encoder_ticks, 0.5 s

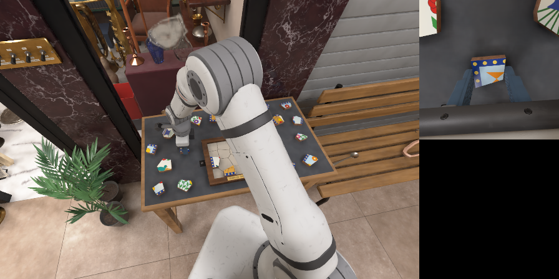R joints -60 46 103 0 31 -61, 329 468 22, 0 0 -100, 86 51 0, 43. Torso joints 501. Base. Head 26 57. Camera -13 181 739, 49 24 -84, 44 -90 0
1364,2571,3215,2047,2404,1359,43,501,0,0,2048,2348,2692

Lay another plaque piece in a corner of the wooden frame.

1364,2541,3221,2045,2425,1361,36,501,0,0,2048,2346,2692
